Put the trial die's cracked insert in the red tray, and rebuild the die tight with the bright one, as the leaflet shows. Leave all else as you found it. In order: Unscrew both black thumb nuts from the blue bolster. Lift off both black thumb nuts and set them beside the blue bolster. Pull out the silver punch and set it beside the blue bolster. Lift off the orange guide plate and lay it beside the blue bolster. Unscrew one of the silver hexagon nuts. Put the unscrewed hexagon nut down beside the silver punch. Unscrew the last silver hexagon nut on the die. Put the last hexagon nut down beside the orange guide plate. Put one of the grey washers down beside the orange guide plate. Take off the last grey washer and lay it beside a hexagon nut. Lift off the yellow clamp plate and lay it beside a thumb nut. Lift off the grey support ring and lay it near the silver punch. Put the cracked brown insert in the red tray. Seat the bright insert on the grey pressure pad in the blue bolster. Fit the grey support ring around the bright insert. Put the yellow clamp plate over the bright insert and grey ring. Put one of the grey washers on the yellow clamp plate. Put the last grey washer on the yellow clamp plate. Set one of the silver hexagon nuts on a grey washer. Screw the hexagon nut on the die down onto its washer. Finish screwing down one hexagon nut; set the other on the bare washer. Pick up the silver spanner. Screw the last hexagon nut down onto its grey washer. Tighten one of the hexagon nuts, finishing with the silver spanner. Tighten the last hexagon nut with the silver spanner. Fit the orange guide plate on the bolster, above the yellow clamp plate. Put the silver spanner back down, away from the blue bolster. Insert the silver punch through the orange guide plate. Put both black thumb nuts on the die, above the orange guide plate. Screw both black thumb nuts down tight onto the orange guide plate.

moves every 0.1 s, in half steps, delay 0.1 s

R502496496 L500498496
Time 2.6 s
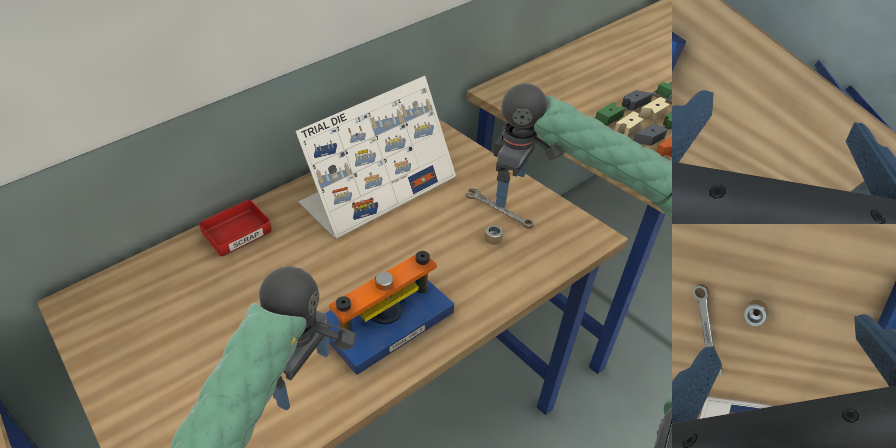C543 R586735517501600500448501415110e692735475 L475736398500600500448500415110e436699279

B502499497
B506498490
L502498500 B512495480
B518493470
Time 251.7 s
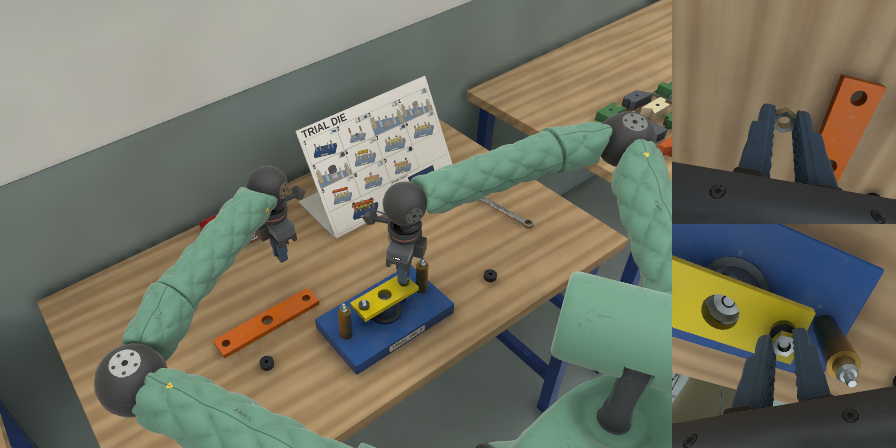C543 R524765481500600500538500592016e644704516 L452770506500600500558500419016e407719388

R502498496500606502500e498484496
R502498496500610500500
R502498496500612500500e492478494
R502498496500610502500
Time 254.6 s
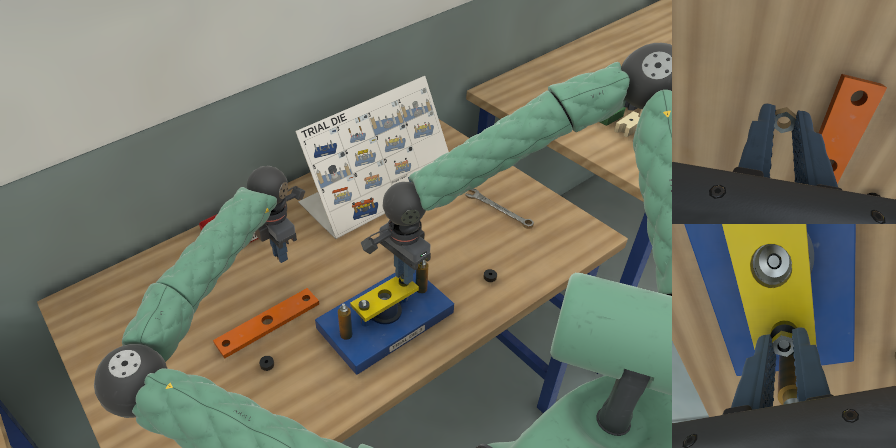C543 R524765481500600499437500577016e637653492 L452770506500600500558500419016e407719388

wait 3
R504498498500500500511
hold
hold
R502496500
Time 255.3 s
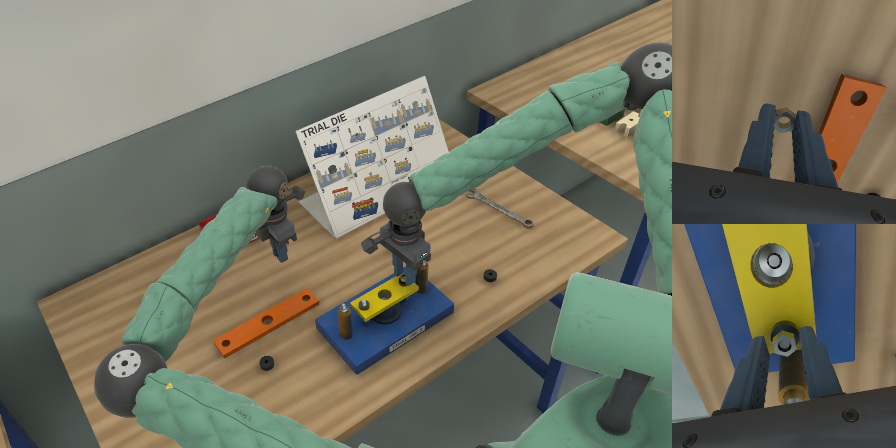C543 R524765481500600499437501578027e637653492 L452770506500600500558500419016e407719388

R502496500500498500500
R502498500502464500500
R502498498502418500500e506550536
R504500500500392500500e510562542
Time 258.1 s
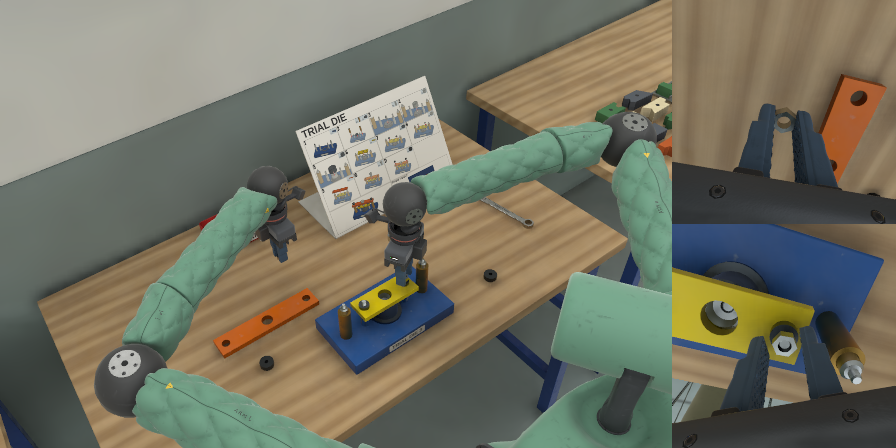C543 R524765481500600500539500592018e645704516 L452771506500600500558500419016e407719388

R502496498500496500500
R502496498500504500500
R502496498500542502500
R502498498500586502500e498490498
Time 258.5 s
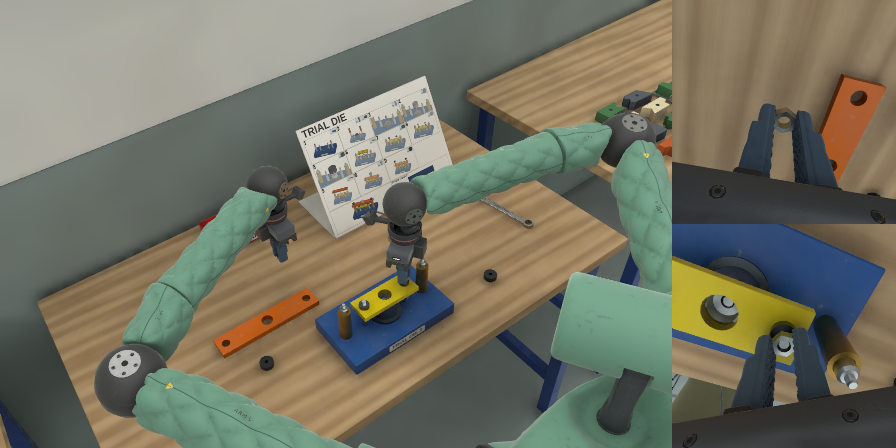C543 R524765481500600500540500592016e644705516 L452770506500600500558500419016e407719388

R502498498500604500500
R502498498500606500500e494482496
R502498498500610500500e494476494
R502498498500610500500
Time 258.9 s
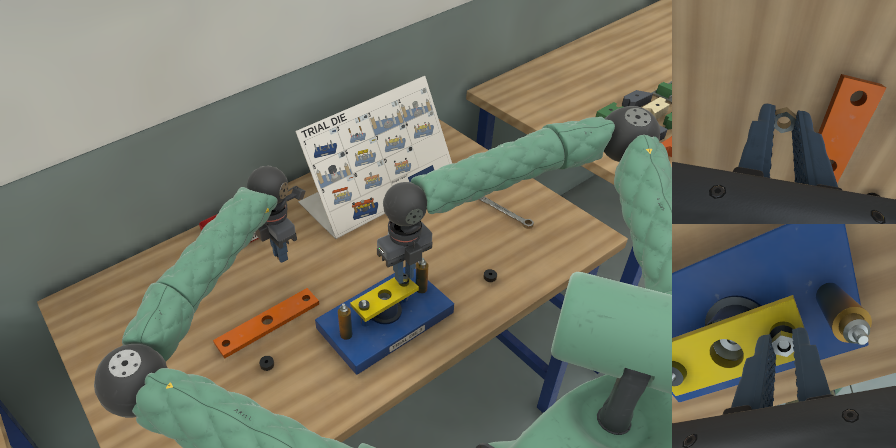C543 R524765481500600500593500537016e645700515 L452770506500600500558500419016e407719388

R502498498500608500500e492480494
R502498498500610500500
R502498498500608500500e494480494
R502498498500610502500
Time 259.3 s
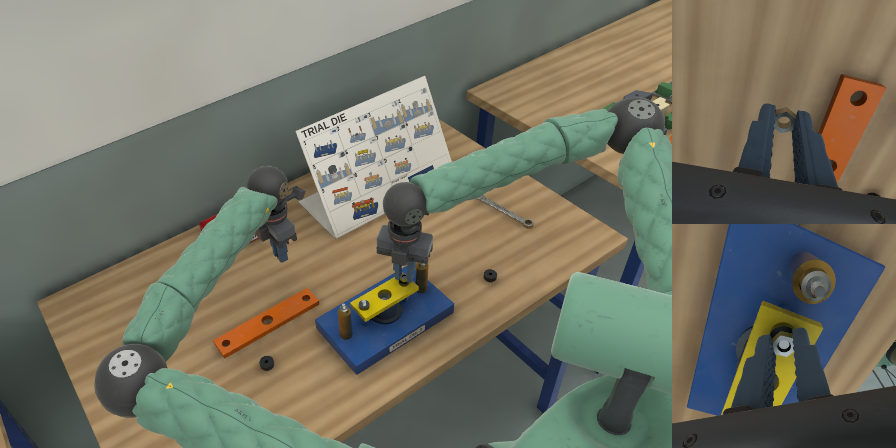C543 R524765481500600500590500456016e645694513 L452770506500600500558500419016e407719388

R502498498500610502500e494476492
R502498498500606500500
R502498498500608500500e490476492
R502498498500608500500
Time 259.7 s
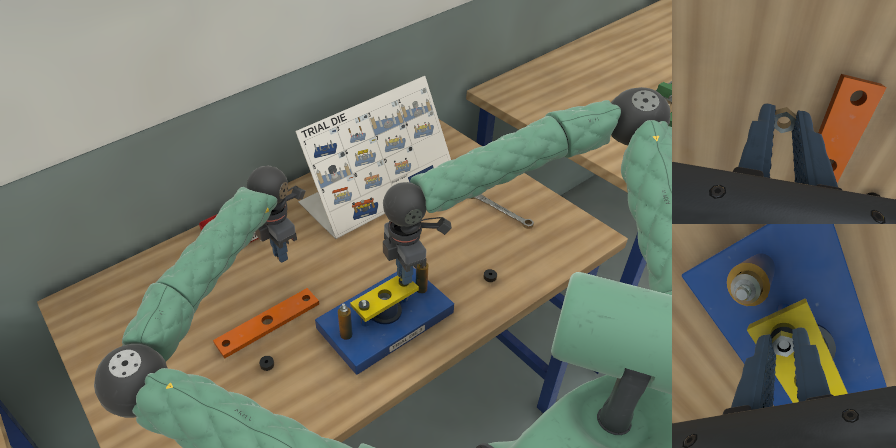C543 R524765481500600500528500404016e644687511 L452770506500600500558500419016e407719388

R502498498500610500500e490474490
R502498498500608502500
R502498498502610502500e489470485
R502498498500608500500e485464483
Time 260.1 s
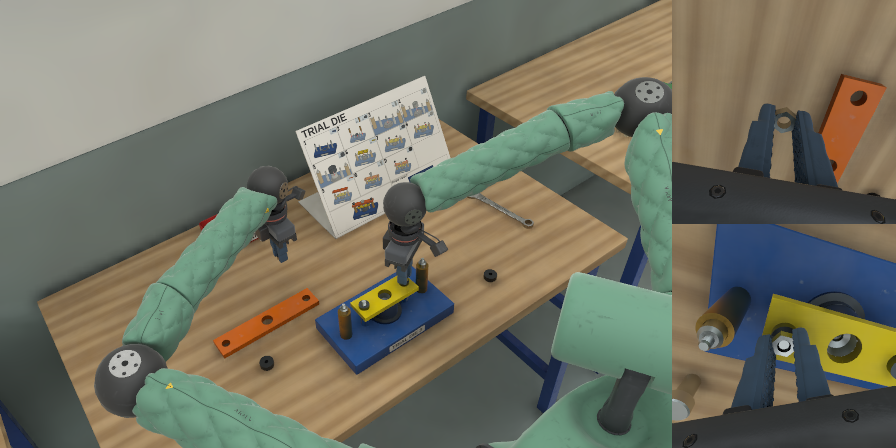C543 R524766481500600500447500415016e644679508 L452770506500600500558500419016e407719388

R502498498500608500500
R502498498500612500500e485468483
R502498500500612500500
R502498500500612500500e483462479
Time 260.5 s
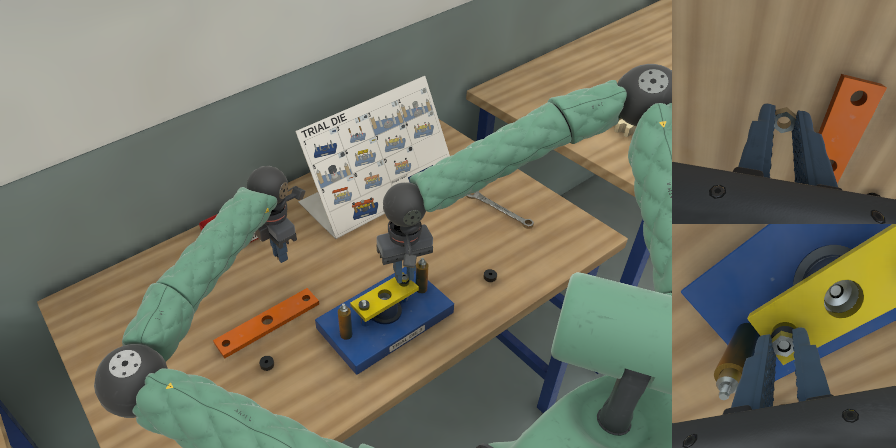C543 R524766481500600500401500483016e642670503 L452770506500600500558500419016e407719388

R504498500500612502500
R504498500502612500500e477456473
R504498500502606500500
R504498500502568500500
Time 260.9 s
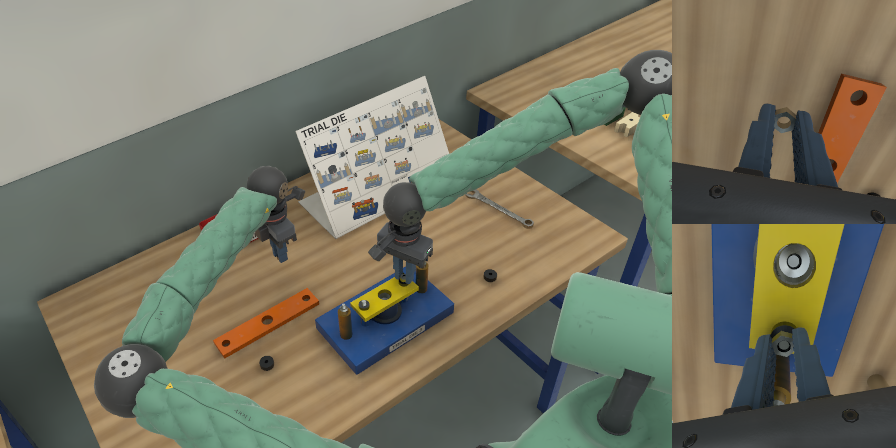C543 R524766481500600500422500563016e639659497 L452770506500600500558500419016e407719388

hold
hold
R504496500500500500500
hold
R504496500500500500511
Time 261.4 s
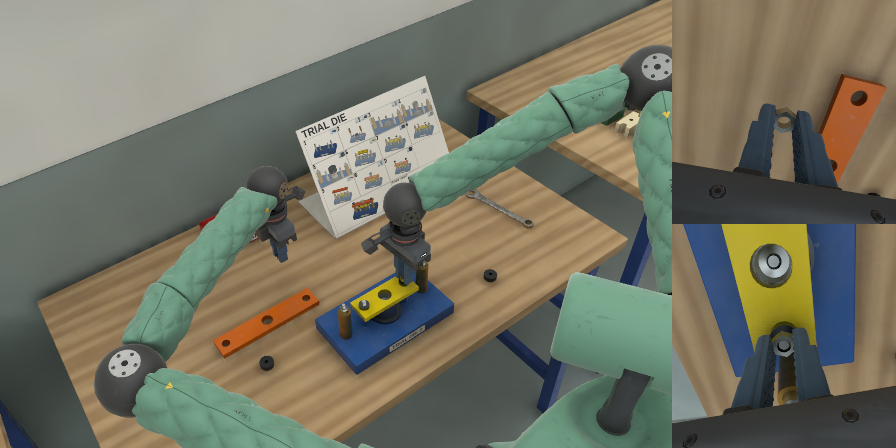C543 R524766481500600500437500577016e638655494 L452770506500600500558500419016e407719388

hold
hold
hold
R502498498500490500500
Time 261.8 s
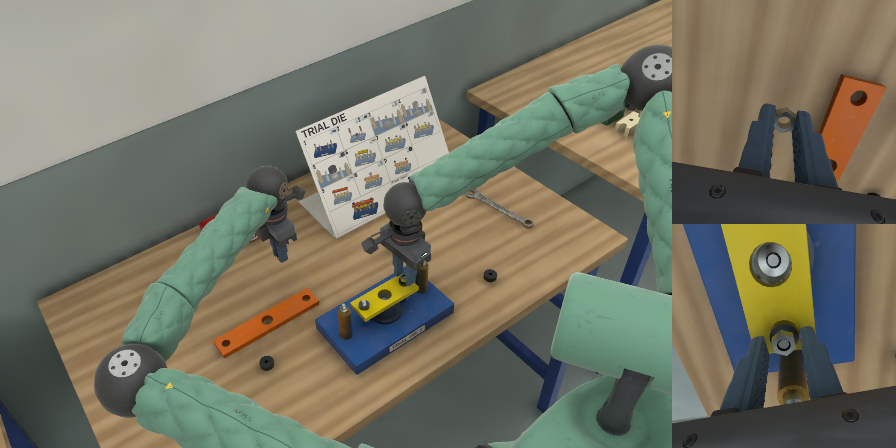C543 R524766481500600500437500578027e638655494 L452770506500600500558500419016e407719388

R502498498500450500500e495530520
R502498498500408500500
R502498498500392500500e506560540
R502498500500386500500
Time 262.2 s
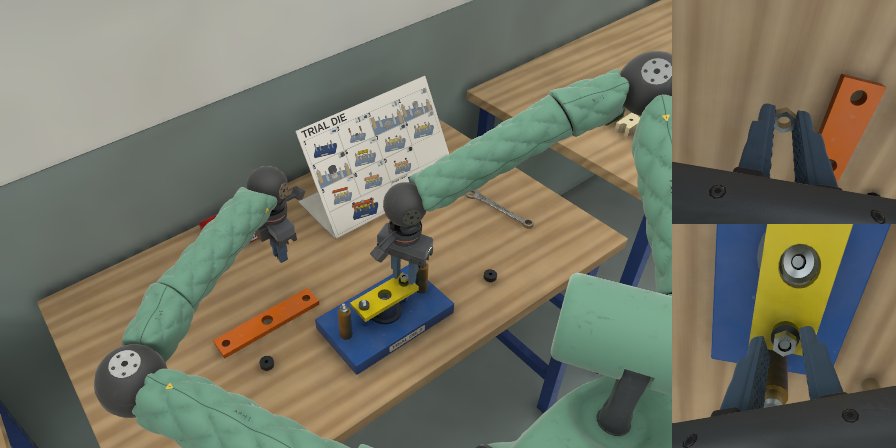C543 R524766481500600500408500540027e640660497 L452770506500600500558500419016e407719388

R502498500500386500500e505558534
R502498498500384500500 L502496498
R502496498500390500500e501554528
R502498498500390500500
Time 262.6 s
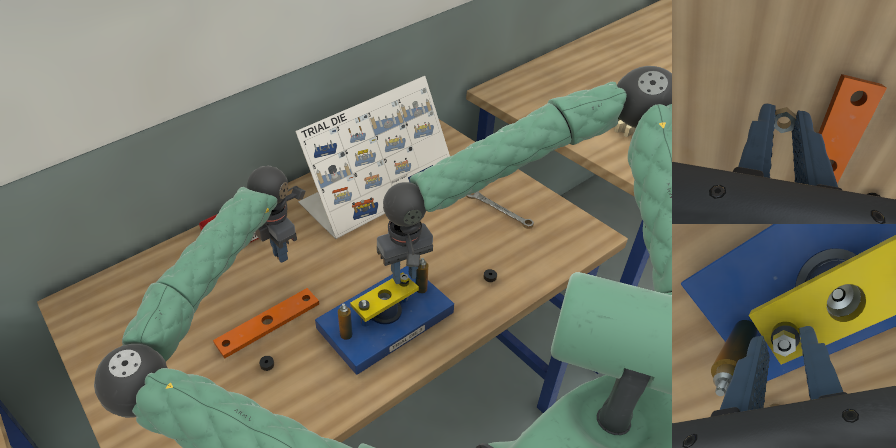C543 R524765481500600500410500456027e642671504 L452770506500600500558500419016e407719388

R502498498500390500500e499548524
R502498498500394500500
R502498498500390500500e499546520
R504498498500392500500
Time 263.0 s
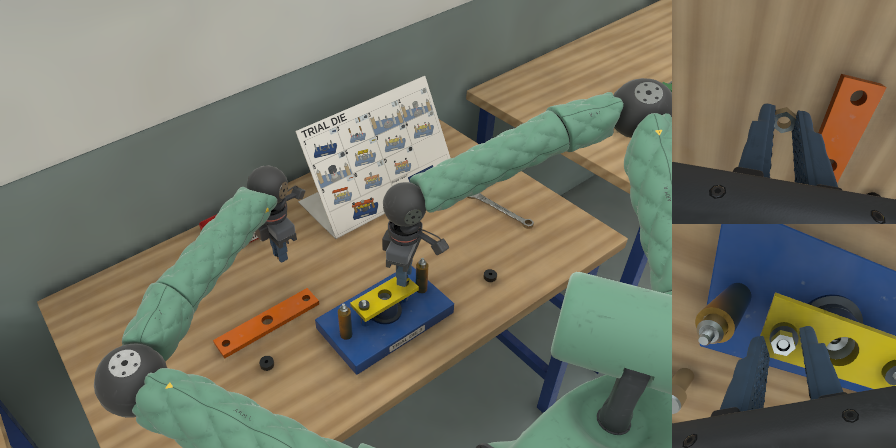C543 R524766481500600500473500404027e644680508 L452770506500600500558500419016e407719388

R502496498500392500500e497542518
R502498498500392500500
R502498498500394500500e495542516
R502498500500394500500e493536512
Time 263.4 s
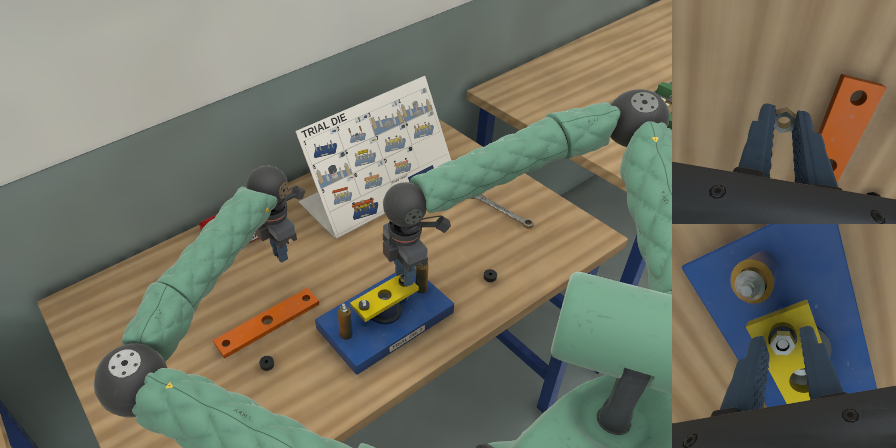C543 R524766481500600500553500415027e644688512 L452770506500600500558500419016e407719388

R502498500500392500500
R502498498500390500500e495540514
R502498498500392500500
R502496498500392500500e496532510
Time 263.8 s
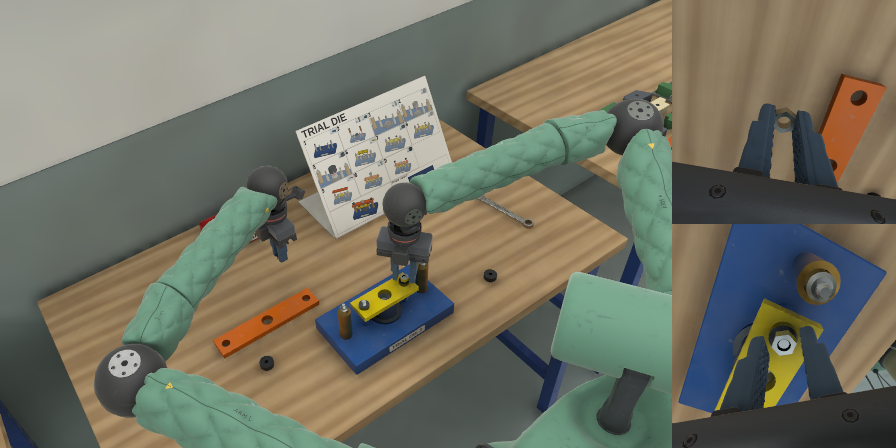C543 R524765481500600500598500481027e645695514 L452770506500600500558500419016e407719388

R504498500500390500500
R502498500500392502500e498536510
R502500498500392502500
R502496498500392500500e494532508
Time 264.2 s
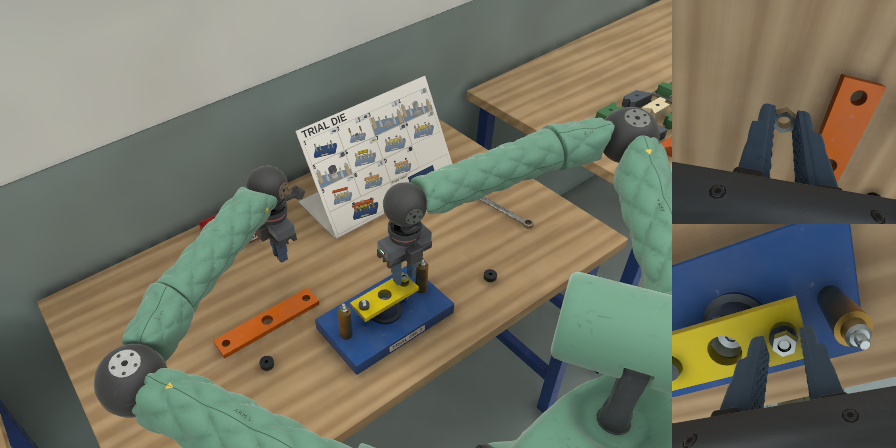C543 R524766481500600500580500560027e645701515 L452770506500600500558500419016e407719388

R502498498500402500473
R502496498500444500500
hold
hold
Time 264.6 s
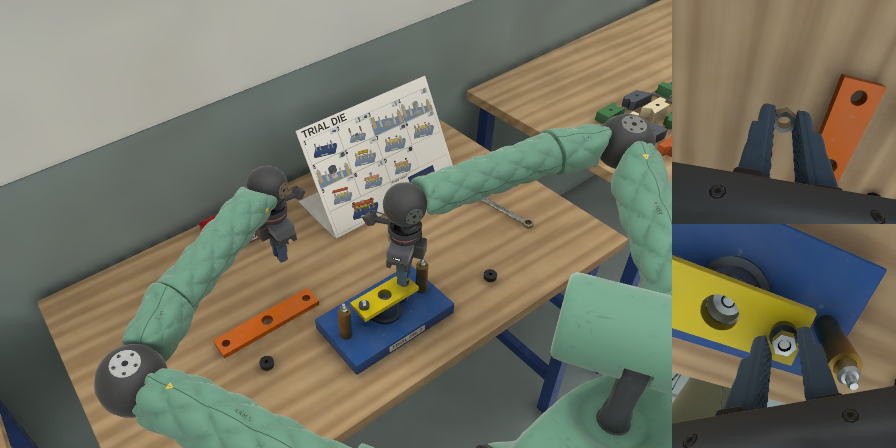C543 R524766481500600500535500594017e645706517 L452770506500600500558500419016e407719388

hold
hold
R502498498500510500500
R502498498500550502500e496492498
R502498498500590502500
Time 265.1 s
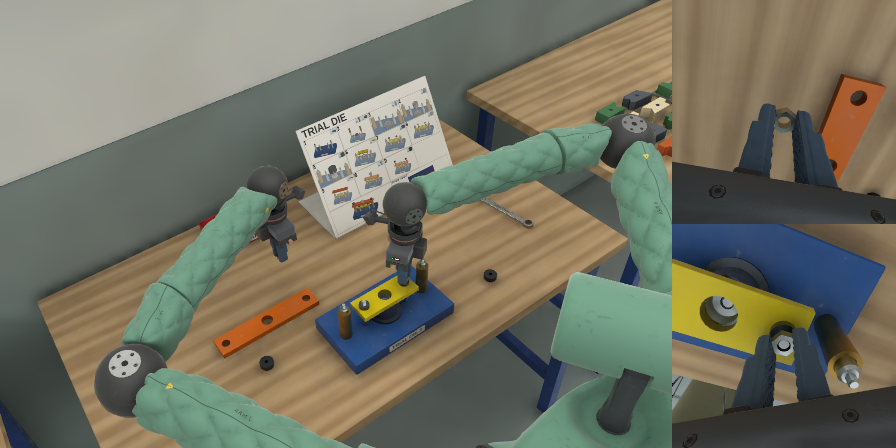C543 R524766481500600500542500591016e645706517 L452770506500600500558500419016e407719388

R502498498500608500500e494482496
R502498498500610500500
R502498498500608500500e494482496
R502498498500610500500
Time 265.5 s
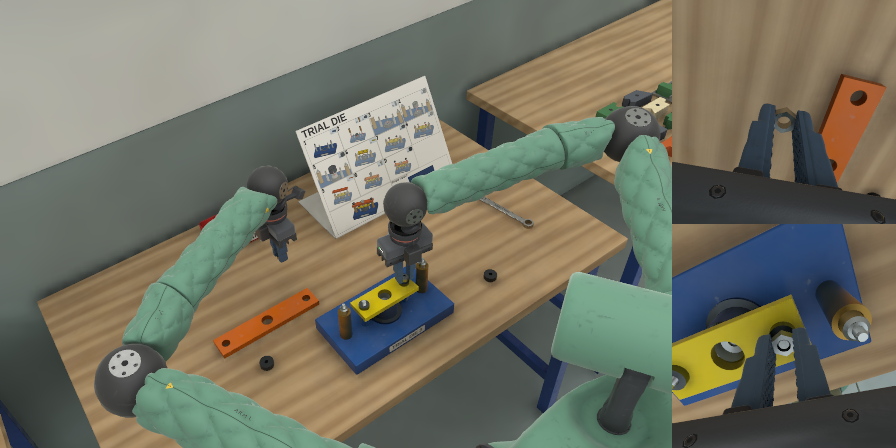C543 R524766481500600500595500532016e645700515 L452770506500600500558500419016e407719388

R502498498500608500500e494480494
R502498498500610500500
R502498498500608500500e492478494
R502498498500610500500
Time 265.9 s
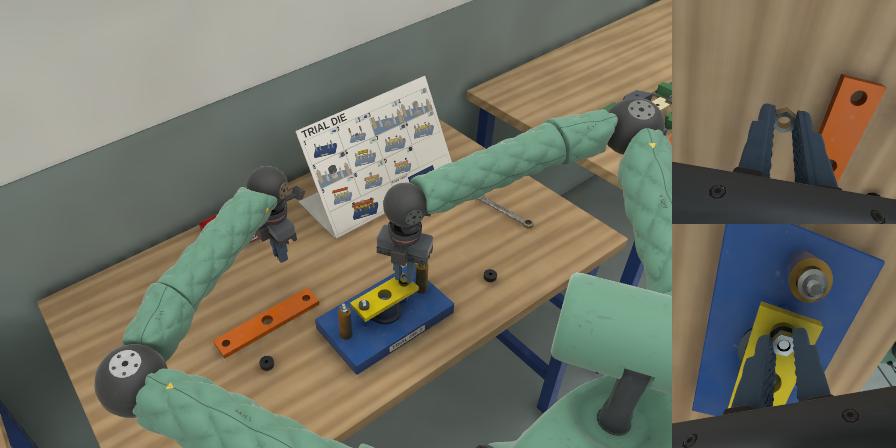C543 R524766481500600500588500452016e645694513 L452770506500600500558500419016e407719388

R502498498500608500500e492480494
R502498498500608500500e492476492
R502498498500610500500
R502498498500608502500e492476490
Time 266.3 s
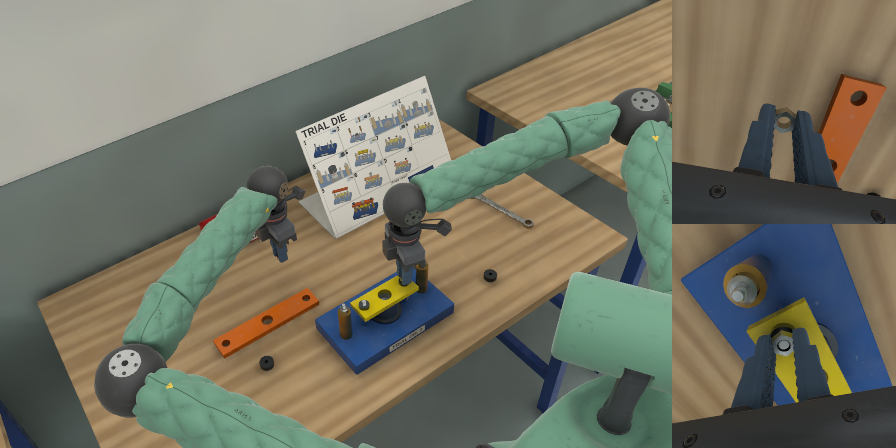C543 R524766481500600500524500403016e644687511 L452770506500600500558500419016e407719388

R502498498500610502500
R502498498500608500500e488474489
R502498498500610500500e489468487
R502498498500610502500
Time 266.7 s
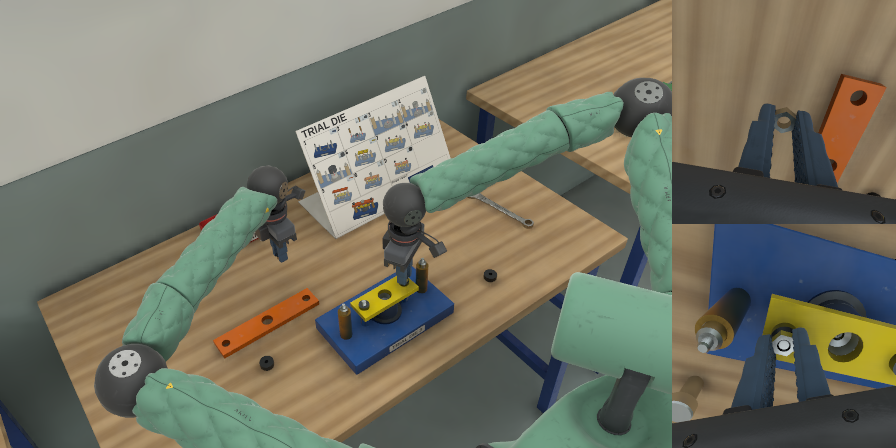C543 R524766481500600500444500417016e643679508 L452770506500600500558500419016e407719388

R502498498500608500500e487470485
R504498498500610500500
R502498498500614502500e485462479
R504498498500614500500
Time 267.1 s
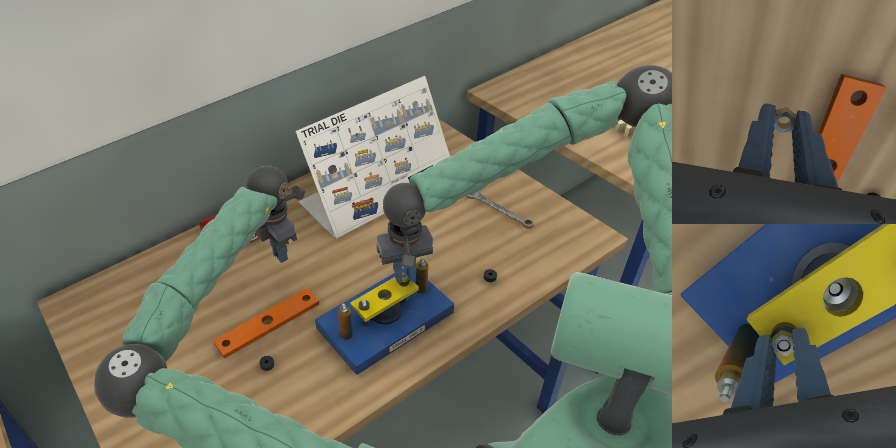C543 R524766481500600500401500486016e642670503 L452770506500600500558500419016e407719388

R504498498500616500500e479460475
R502498498500614500500
R504498498502600500500e475462475
R504498500502558500500
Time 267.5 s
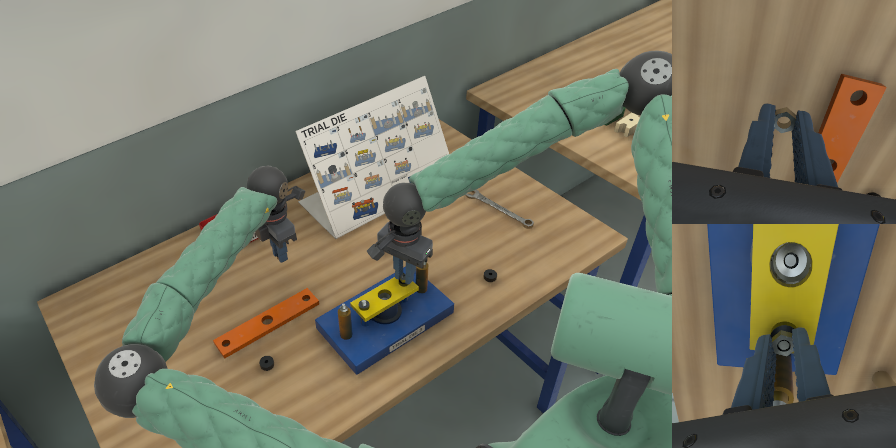C543 R524766481500600500425500566016e639660497 L452770506500600500558500419016e407719388

hold
R504498500500502500500
hold
R502498498500500500511
hold
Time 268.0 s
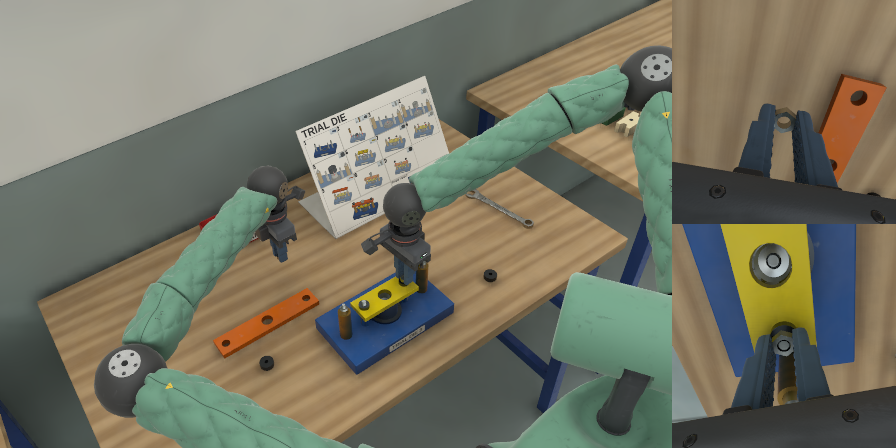C543 R524766481500600500437500577016e638656494 L452770506500600500558500419016e407719388

hold
hold
R504496500500484500500
R504496500500442500500e503538526
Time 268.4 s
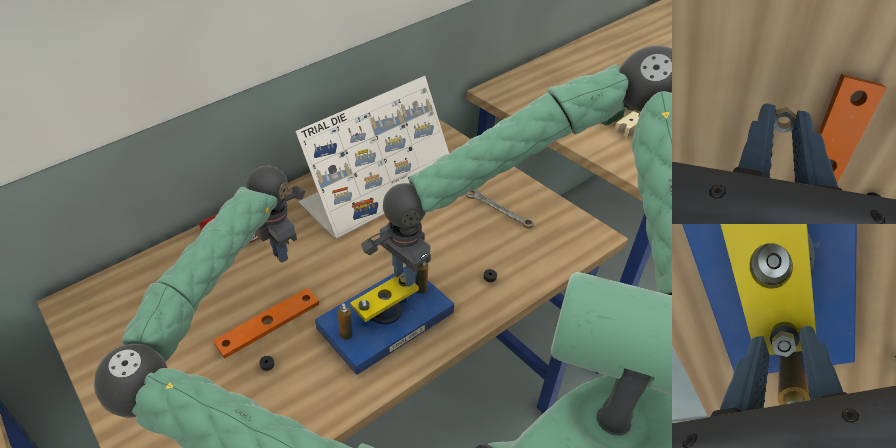C543 R524766481500600500435500576027e638656494 L452770506500600500558500419016e407719388

R502498500500404500500
R502500498500388500500e506562540
R502498498500386500500
R502496498500384500500e505558532
